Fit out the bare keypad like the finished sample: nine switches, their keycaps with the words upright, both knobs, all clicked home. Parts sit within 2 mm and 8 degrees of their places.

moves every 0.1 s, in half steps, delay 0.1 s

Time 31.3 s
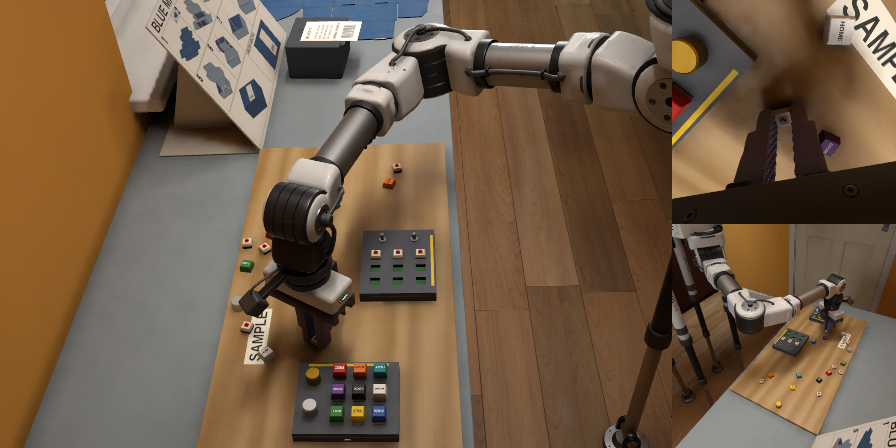C542 R474715427500600500418500557013e519657507

R531456546500472500500
R550462572500460500500
R562474589500454500500
R569488597501452498500e584496589
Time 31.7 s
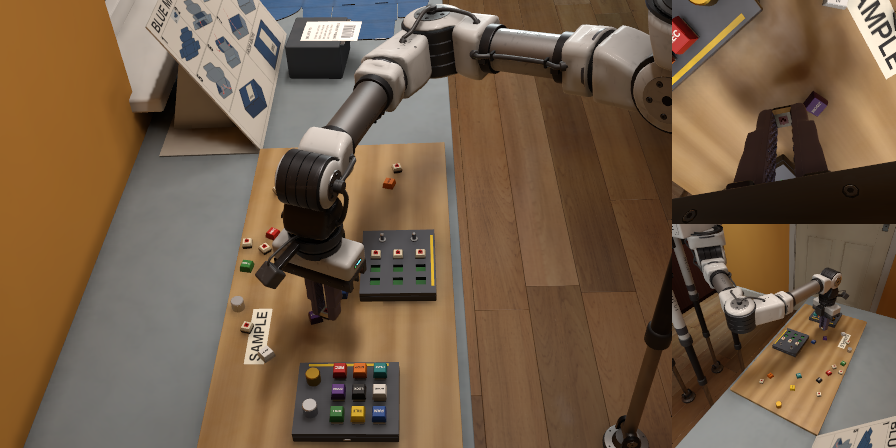C542 R480708435499600500410500543013e524653515

R568496599501452498500e590502581
R557506580501460498500
R540512559501472498500
R521512530501484498500
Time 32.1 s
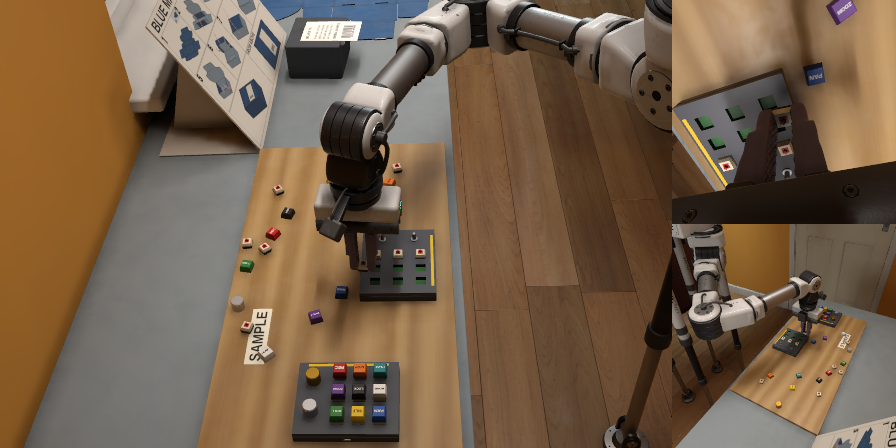C542 R493706454499600500401499513013e541652531

hold
R502500501
hold
hold
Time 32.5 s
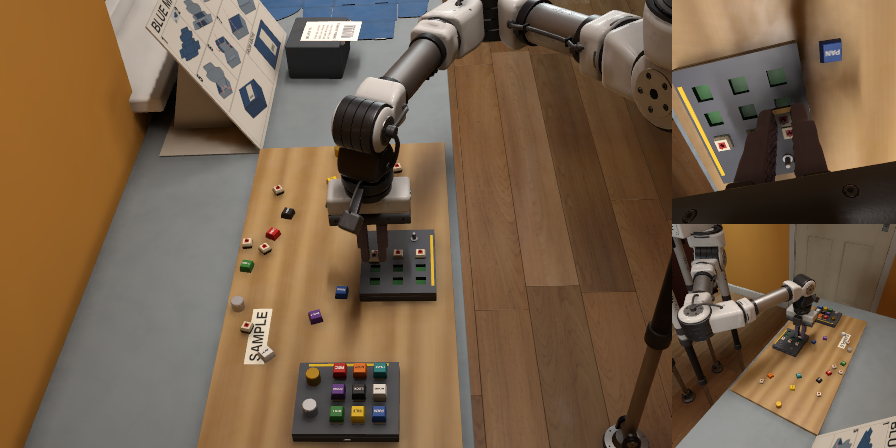C542 R495708458500600500400500506013e545652534

hold
R500512500
R501522498
R501526498
R500522500
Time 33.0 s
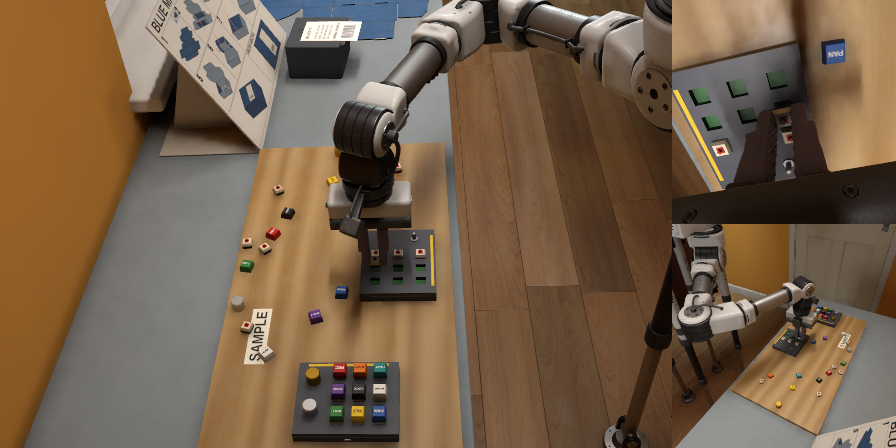C542 R496710458500600500400500506013e545653534

R499522502
R500524500
R501520498
R500516500
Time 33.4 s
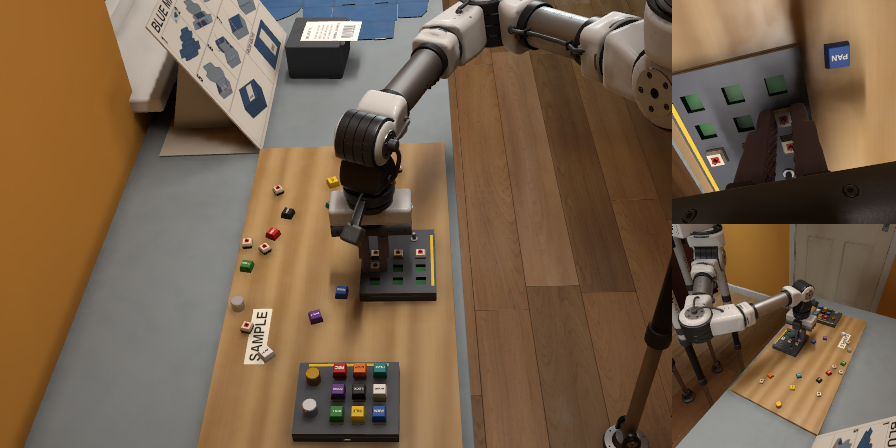C542 R495713458500600500400500506013e545655534

R500506500
R500496500
R501494498500502500500
hold
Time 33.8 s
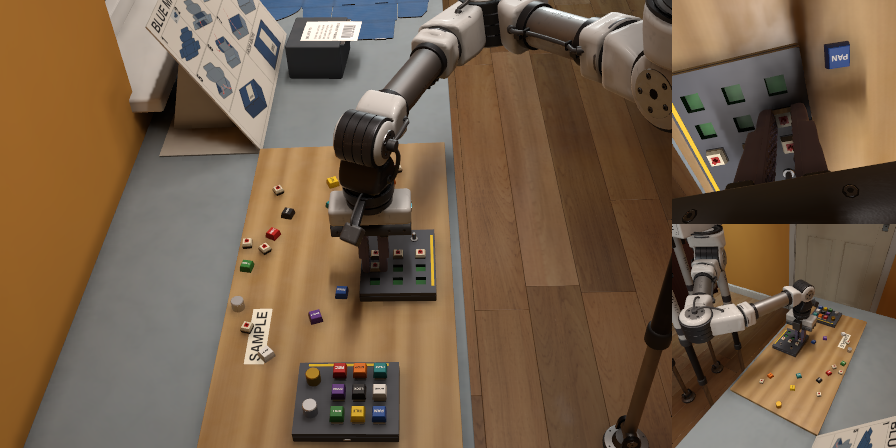C542 R495713458500600500400500506013e545655534

hold
hold
R500498500500500500510
R500500500500500500509
hold
